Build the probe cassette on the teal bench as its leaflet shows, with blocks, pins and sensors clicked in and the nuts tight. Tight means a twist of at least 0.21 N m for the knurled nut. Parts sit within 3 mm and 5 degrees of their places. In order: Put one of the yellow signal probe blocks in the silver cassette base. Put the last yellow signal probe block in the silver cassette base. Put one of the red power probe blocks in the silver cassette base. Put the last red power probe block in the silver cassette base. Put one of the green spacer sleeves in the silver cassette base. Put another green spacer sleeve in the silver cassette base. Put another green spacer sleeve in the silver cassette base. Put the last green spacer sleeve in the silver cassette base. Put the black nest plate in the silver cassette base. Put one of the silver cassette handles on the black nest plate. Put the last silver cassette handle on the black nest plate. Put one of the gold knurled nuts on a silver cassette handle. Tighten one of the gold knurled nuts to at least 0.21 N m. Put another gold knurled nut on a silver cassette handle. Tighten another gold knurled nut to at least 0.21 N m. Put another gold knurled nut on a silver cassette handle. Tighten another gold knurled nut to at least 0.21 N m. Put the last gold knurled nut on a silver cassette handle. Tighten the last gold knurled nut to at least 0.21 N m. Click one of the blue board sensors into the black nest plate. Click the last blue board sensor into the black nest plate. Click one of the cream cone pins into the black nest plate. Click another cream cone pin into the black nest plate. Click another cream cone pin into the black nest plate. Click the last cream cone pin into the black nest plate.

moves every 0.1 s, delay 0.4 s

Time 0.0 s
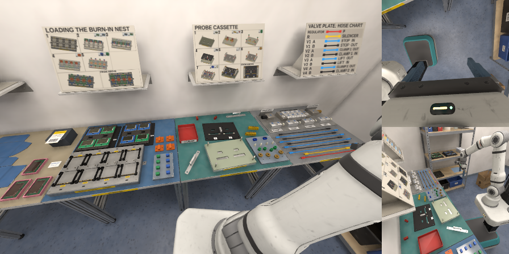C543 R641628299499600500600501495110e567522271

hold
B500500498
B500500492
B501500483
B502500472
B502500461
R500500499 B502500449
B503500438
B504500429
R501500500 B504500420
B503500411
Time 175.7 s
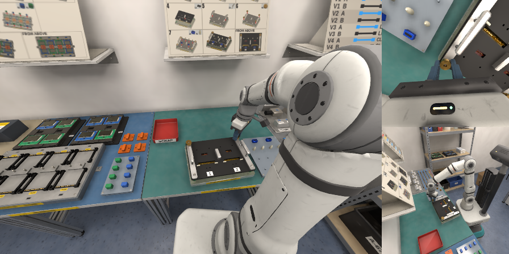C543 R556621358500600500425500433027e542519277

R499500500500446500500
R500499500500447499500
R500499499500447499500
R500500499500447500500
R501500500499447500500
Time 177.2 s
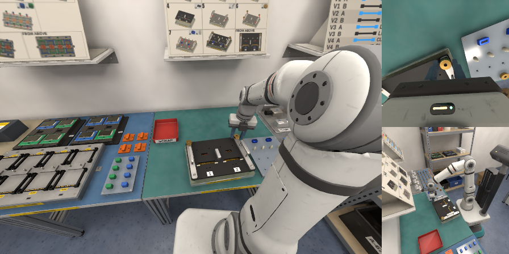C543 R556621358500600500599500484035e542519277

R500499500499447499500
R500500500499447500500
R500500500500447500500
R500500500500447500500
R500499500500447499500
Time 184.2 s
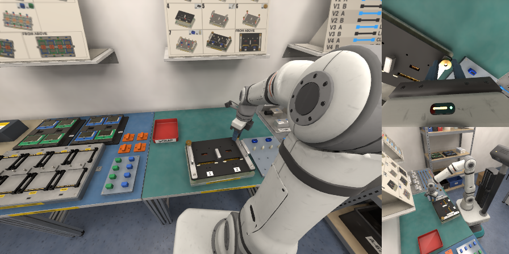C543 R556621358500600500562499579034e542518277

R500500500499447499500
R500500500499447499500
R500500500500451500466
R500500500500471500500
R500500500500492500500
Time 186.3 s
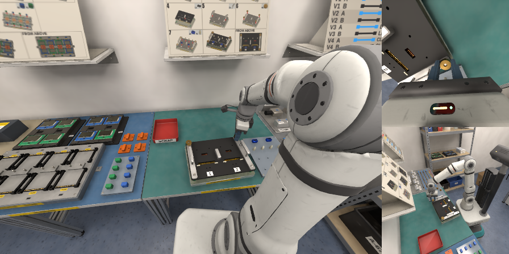C543 R556621358501600500527500596026e542519277

R500500499500555501500
R500500499500555501500
R500500499501554501500
R500500499501554501500
R499500499500554501500
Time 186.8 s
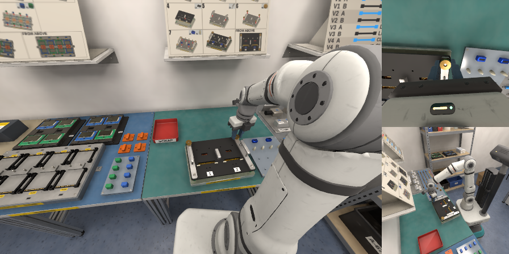C543 R556621358501600500598499521026e542519277

R499500499500554501500
R499500499501554501500
R499500499501553501500
R499500499501547501500
R499500499501539501500
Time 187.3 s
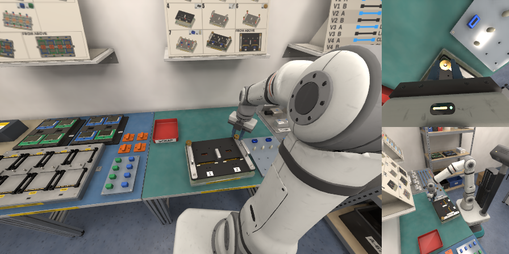C543 R556621358501600500571499429026e542519278

R499500499501531501500
R499500499501525501500
R499500499501518500500
R499500499501513500500
R499500499500508500500
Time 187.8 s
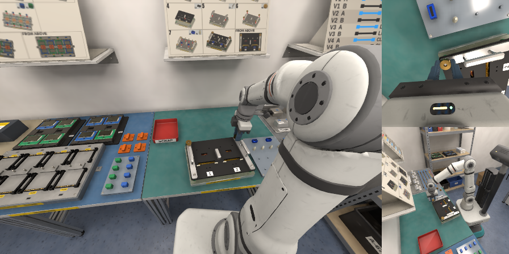C543 R556621358501600500497500400026e542519278

hold
hold
R500500500500500500500
hold
hold
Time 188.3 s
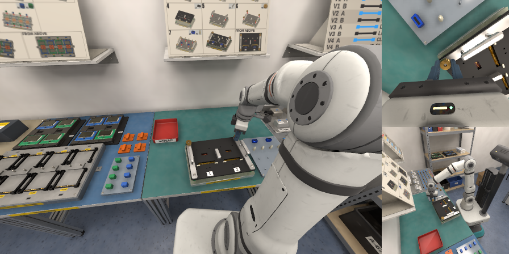C543 R556621358501600500461500408026e542519277

hold
R500500500500500500510
R500500500500500500509
hold
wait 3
R500492500
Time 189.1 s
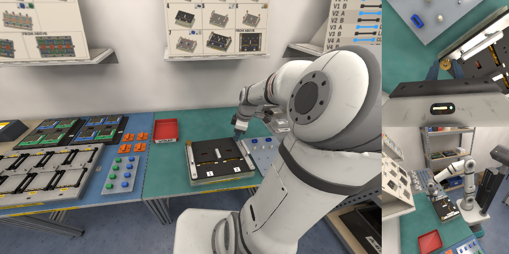C543 R556621358501600500461500408036e542519278

R500484499
R500475499
R502471498
R509477494500497500500
R517487489500491500505
R526498483500478500500
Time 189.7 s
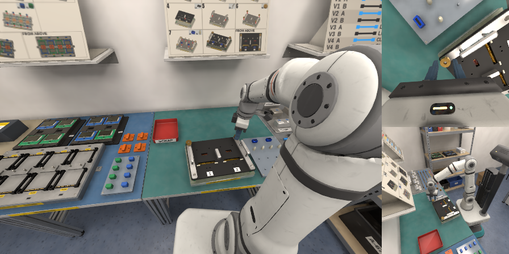C543 R556617357501600500461500408035e542518276

R531505478499465499500
R534507476499456499500
R534507477499453500500
R535508477500453500500
R534508477500452499500
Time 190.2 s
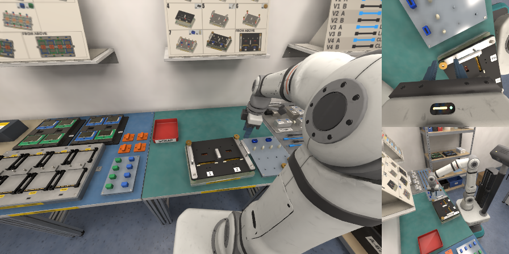C543 R564610352500600501483501402040e541517269

R534508476499452499500
R534508477499452499500
R534510477499452499500
R533512477499453499500
R531516478499455500500
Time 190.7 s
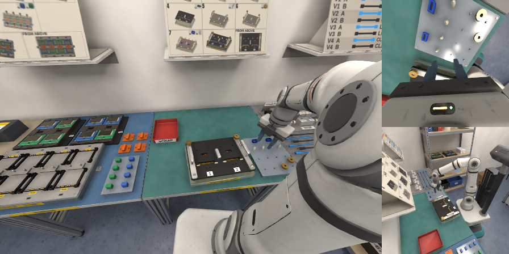C543 R580613341500600501556501417040e542517266

R529519480499459500500
R522520485500471499500
R514520490500484499500
R507516495
R504511498500498500500
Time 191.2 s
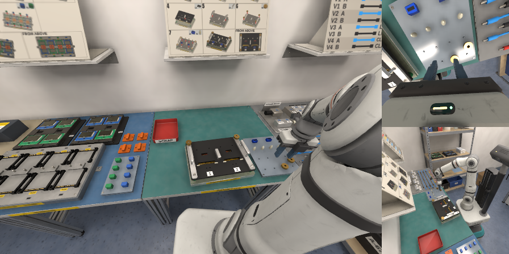C543 R599620328499600500600501495040e545517268

R501506500
R500502500
hold
hold
R499506501
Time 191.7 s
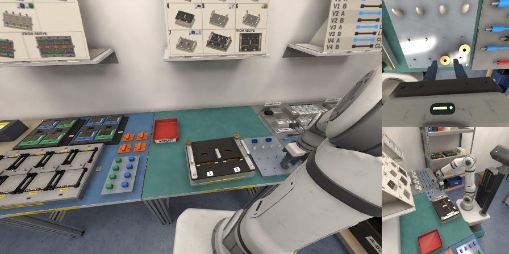C543 R605628325499600500599501517040e550518271

R499511501499500499500
R499512501
R500508501500500500500
R500504500
hold
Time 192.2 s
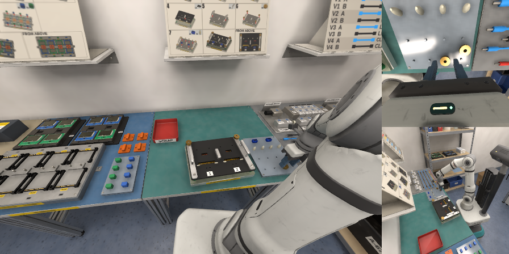C543 R605630325499600500599501517040e550518272

R500500500
R500500500500500500460
hold
hold
hold
hold
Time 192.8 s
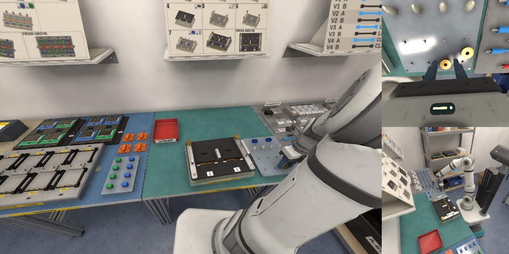C543 R604633325500600499599500517040e552519274

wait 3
R500496500
R500490500
R499483500
R498477500500499500500
R493468499500493500500
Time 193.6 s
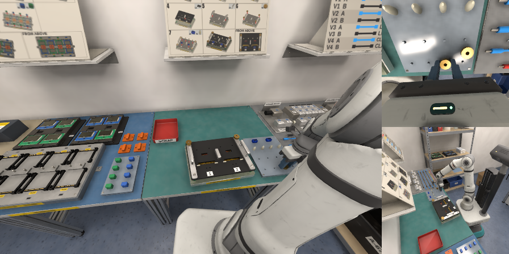C543 R604633325500600499599501517027e552519274

R486461498500486500500
R474462498500476500500
R462470498499467500500
R453482497499461500500
R449492496499459501500
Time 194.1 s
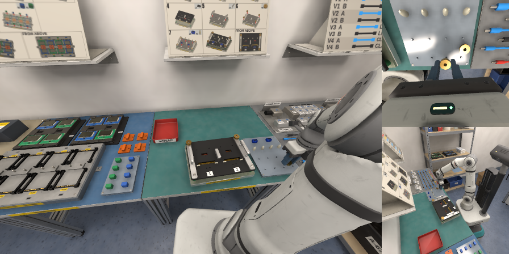C543 R604625325500600500598500518027e547518269

R447497496500458501500
R446499496500457501500
R445500494500457501500
R446500494500458501500
R446500493500458501500
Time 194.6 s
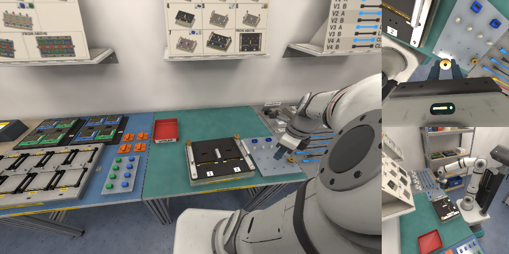C543 R583610323501600499569500572027e534518253

R446500492499457501500
R446500491499457501500
R446500490500458501500
R446500489500458502500
R446500488500458502500
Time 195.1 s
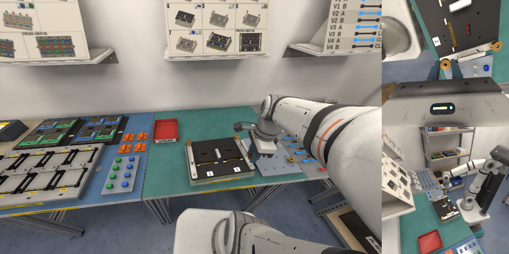C543 R555610320501600499499501600027e532521236

R447501488499459501500
R449501489499462501500
R454503490500470501500
R460507491500480502500
R470511493499489501500
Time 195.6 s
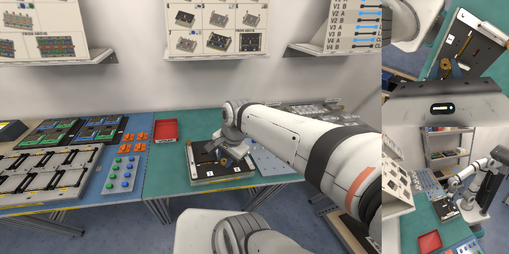C543 R531610315501600500435501576027e547523228

R479513496499495501500
R488512498
R495509499
hold
hold
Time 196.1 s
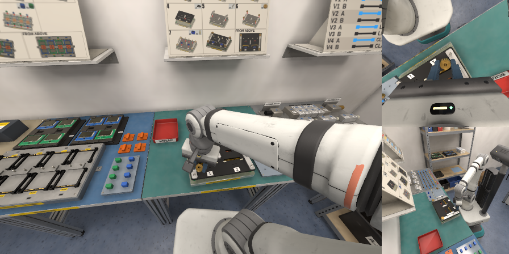C543 R506612309501600500405501531027e555521238

R500500500
hold
hold
hold
R500500500
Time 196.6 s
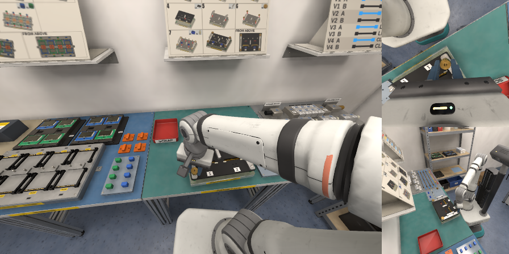C543 R503616308500600499404500530027e554520241

R500501500
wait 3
R500500500
R500502500
R501503500
R501504500
R500504501
R499505501
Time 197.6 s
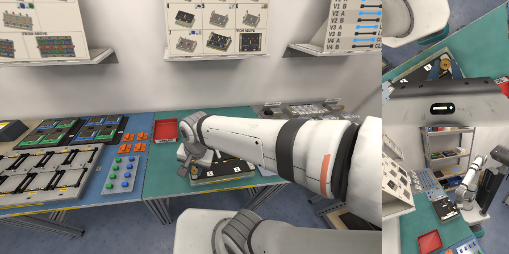C543 R503616308500600500405500530027e554520241

R500506500
R500506500
R500504500
hold
hold
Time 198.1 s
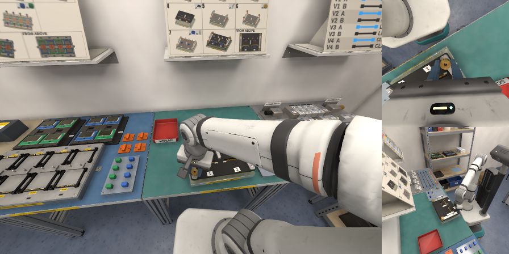C543 R503619308500600499405500530027e553520242

R500501500500521500500
R500501500500542500500
R500501500500552500500
R500501500500554500500
R500501500500554500500
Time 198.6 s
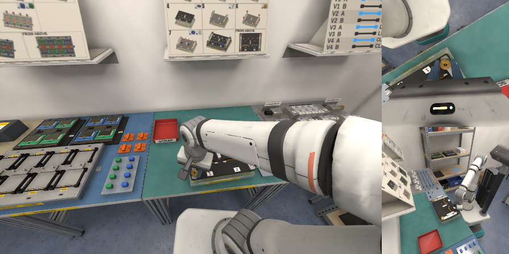C543 R503620308500600499405501532027e553520243

R500501500500553500500
R500501499500553500500
R500501499500554500500
R500501499500554500500
R500501499500554500500
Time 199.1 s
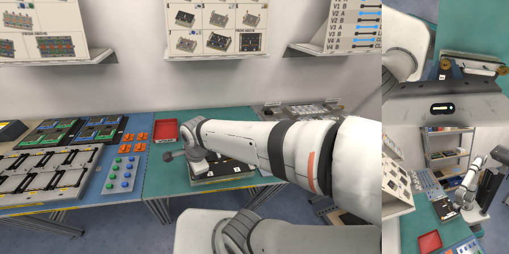C543 R503620308500600499461501592027e553520243

R500501499500554500500
R500501499500553500500
R500501499500553500500
R500501499500554500500
R500501499500554500500
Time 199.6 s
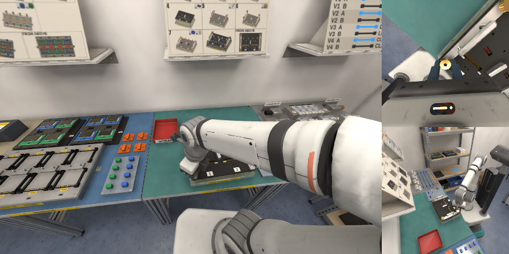C543 R503620308500600500554500584027e553520243

R500501499500554500500
R500501499500553500500
R500501499500553500500
R500501499500554500500
R499501499500554500500
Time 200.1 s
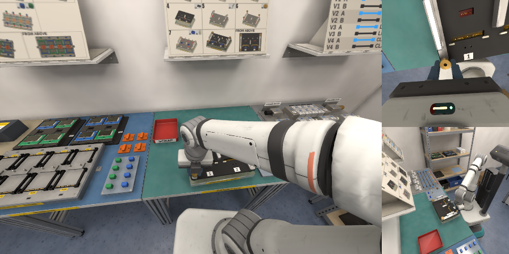C543 R503620308500600500600500494027e553520243

R499501499500554500500
R499501499500553501500
R499501499500553501500
R499501499500554500500
R499501499500554500500
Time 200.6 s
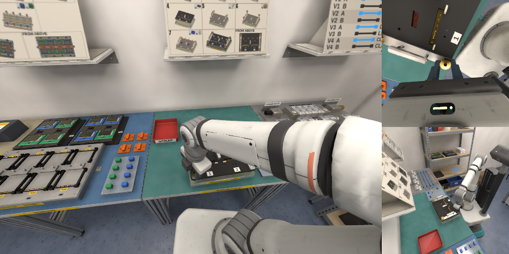C543 R503620308501600500552500414027e553520243

R499502499500550500510
R499501499500530500508
R499501500500506501500
R500501500500479501500
R501500500500458500500
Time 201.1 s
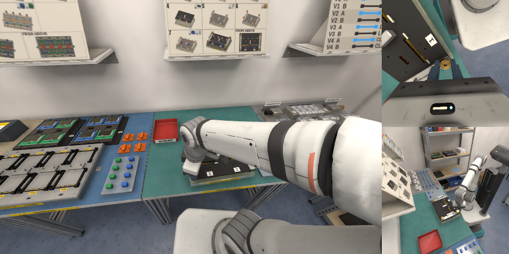C543 R503620308501600500468500405027e553520243

R500500500500449500500
R499500500500447500500
R500500500500447500500
R500500500500447500500
R500500500500448500500
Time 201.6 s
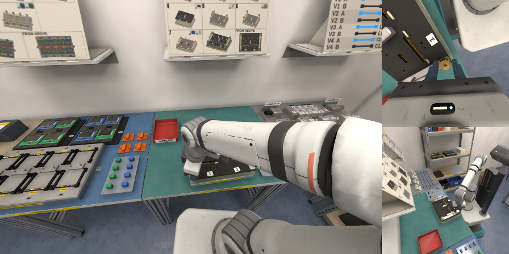C543 R503621308500600500473500404035e553520243

R500500500500447500500
R500500500500447500500
R500500500500447500500
R500500500500448500500
R500500500500448500500
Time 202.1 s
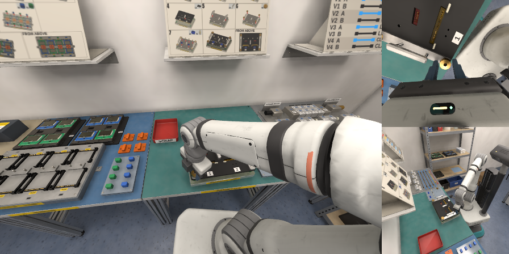C543 R503621308500600499563500423035e553520243

R500500500500447500500
R500499500500447500500
R500499500500447500500
R500500500500447500500
R500500500500447500500
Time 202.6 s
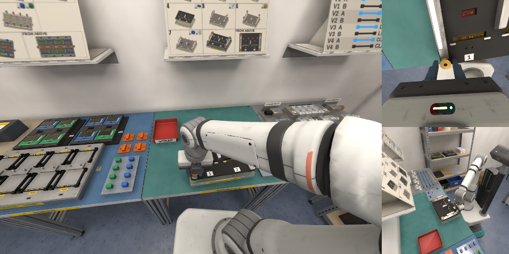C543 R503621308500600499598500517035e553520243

R500500500500448500500
R500500500501448500500
R500500500501447500500
R501500500500447500500
R501500500500447500500
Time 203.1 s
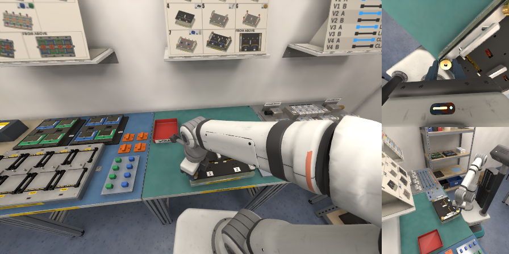C543 R503621308500600499550501587035e553520243

R500500500500447500500
R500500500500447500500
R500500500500448500500
R500500500500452500465
R500499500500471500500
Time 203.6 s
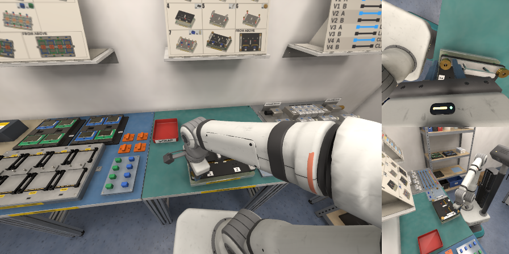C543 R503621308500600500457500590035e553520243

R500500500500491500500
R500500500
hold
hold
hold
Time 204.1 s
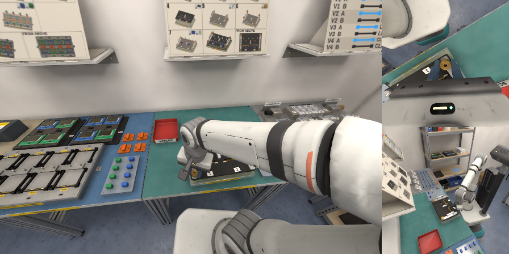C543 R503621308500600499405500530027e553520243

hold
R500500500500522500500
R500500500500543500500
R500500500500552500500
R500500500500553500500
R500500500500553500500
R501500500500553500500
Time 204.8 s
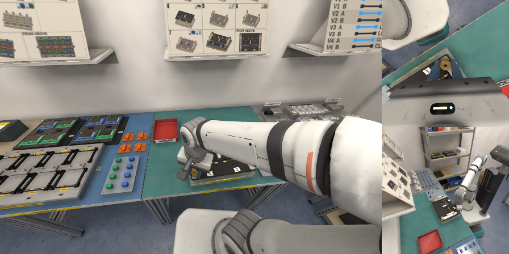C543 R503621308500600499405500532026e553520243

R501500500500553500500
R501500500500553500500
R501500499500553500500
R501500499500553500500
R501500499500552500500
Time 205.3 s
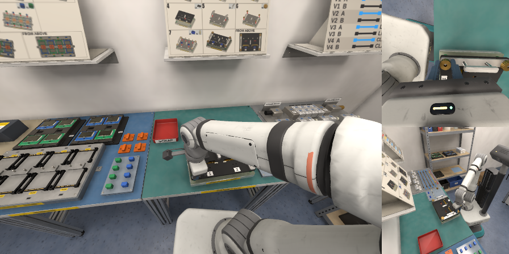C543 R503621308500600500471500596026e553520243

R501500499500552500500
R500500499499553500500
R500500499499553500500
R500500499500553500500
R500500498500553500500
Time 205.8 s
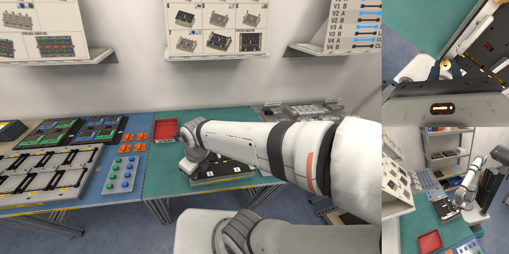C543 R503621308500600500563500578026e553520243

R500500498500553500500
R500500498500553500500
R499500498500553501500
R499500499499553501500
R499500499499553501500
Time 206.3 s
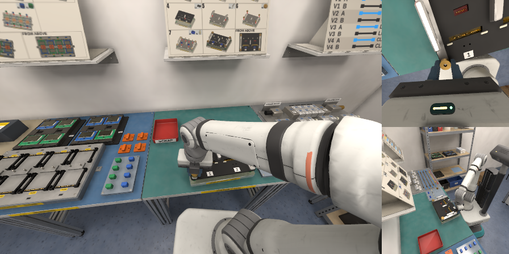C543 R503621308500600500599500484026e553520243

R499500499500553500500
R499500499500552500500
R499500499500552500500
R499500499500553501500
R499500499500549501510
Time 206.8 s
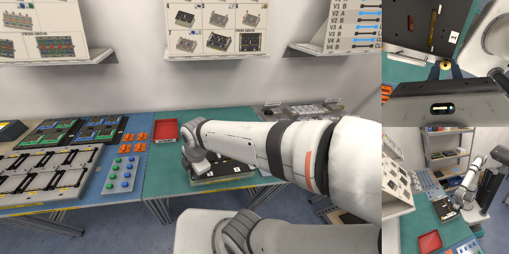C543 R503621308500600499551499414026e552520243

R499500500500530500508
R499500500500505500500
R500500500500478500500
R500499500500458500500
R500499500500449500500
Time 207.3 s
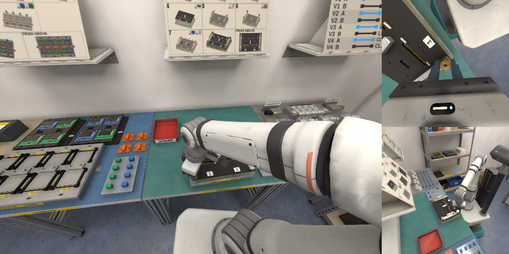C543 R503621308500600499452500412029e553520243

R500500500500447500500
R500500500500447500500
R500500500500447500500
R500500500500447500500
R500500500500447500500
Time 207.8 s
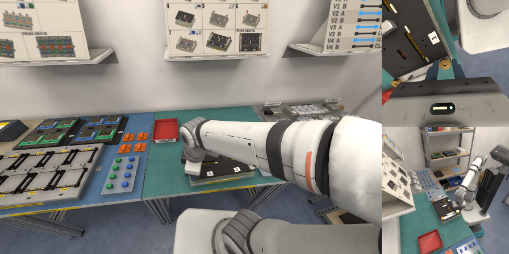C543 R503621308501600500491500400034e553520243

R500500500500448500500
R500500500500448500500
R500500500500447500500
R500500500500447500500
R500500500500447500500
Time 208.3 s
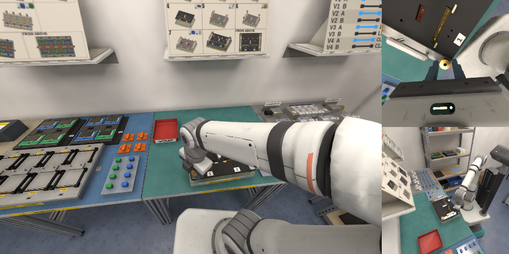C543 R503621308500600500577500437034e553520243

R500499500500447500500
R500499500500447500500
R500500500500448500500
R500500500500448499500
R500500500500447499500
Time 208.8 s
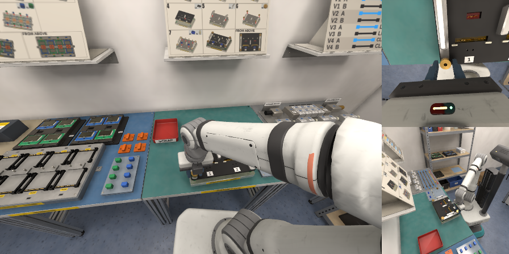C543 R503621308500600500596500527034e553520243

R500500500500447500500
R500500500500447500500
R500500500500447500500
R500500500500447500500
R501500500500448500500
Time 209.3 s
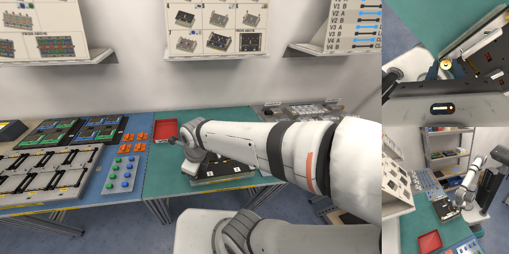C543 R503621308500600499532500595034e553520243

R500500500500448500500
R500500500500447500500
R500500501500451500466
R500499500500471500500
R500499500
